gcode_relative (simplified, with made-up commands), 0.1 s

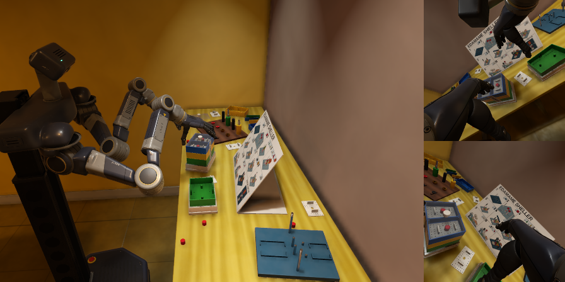R 569 -55 244, 14 6 -99, 98 16 15, 96, tips 15 -18 120, 21 111 122, 4 113 122, -13 113 118, -28 110 98. L 449 97 244, 0 0 -100, -99 15 0, 96, tips 15 12 123, 21 -106 124, 4 -106 125, -12 -107 122, -28 -104 102. Base. Camera 378 -1129 795, 20 86 -46, 97 -24 -2

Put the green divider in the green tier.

T1 G91 G1 X0.1 Y0.4 Z0.0
T2 G91 G1 X0.1 Y0.4 Z-0.1
M100 (base) 14.4 9.4 0.9
